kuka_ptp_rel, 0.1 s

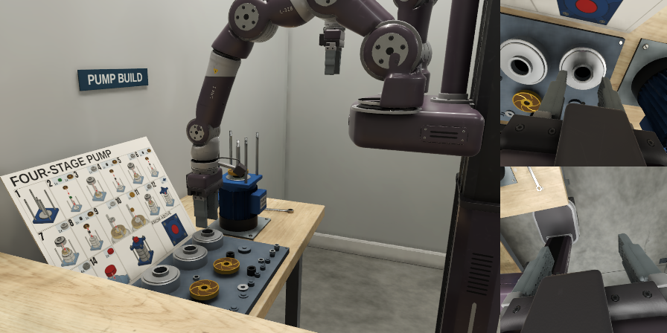R joints 25 -4 0 132 0 51 -29, 287 -294 1156, 1 0 -100, 6 -100 0, 94. L joints 4 48 44 68 1 21 -1, 460 215 803, -1 0 -100, 5 -100 0, 46. Torso joints 778. Base. Camera -24 996 1180, 41 -88 -26, -91 -42 0

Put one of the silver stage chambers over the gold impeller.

L: PTP_REL {A1 -0.02, A2 1.39, A3 -0.08, A4 -0.88, A5 0.00, A6 -0.43, A7 0.01}
L: GRIP(45.2)
